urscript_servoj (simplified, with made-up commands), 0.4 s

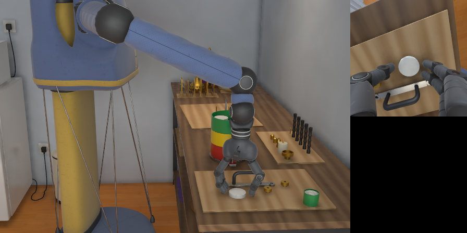R joints 99 66 -123 82 -65 7 -63, 721 -692 34, 0 0 -100, -99 17 0, 68, tips 0 -46 176, 15 44 178, -15 44 178. Torso joints 747. Base. Camera 753 -2024 677, -17 94 -29, 98 18 0
servoj([1.7225, 1.1477, -2.1545, 1.4368, -1.1380, 0.1167, -1.1044])
rq_move(142)
set_thumb([0.000, -0.046, 0.176])
set_index([0.015, 0.044, 0.178])
set_middle([-0.015, 0.044, 0.178])
set_torso([0.747])
set_base([0.000, 0.000, 0.0000])

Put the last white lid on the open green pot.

servoj([1.7085, 1.1490, -2.1345, 1.4330, -1.1446, 0.1126, -1.1109])
rq_move(141)
set_thumb([0.000, -0.046, 0.177])
set_index([0.015, 0.045, 0.178])
set_torso([0.742])
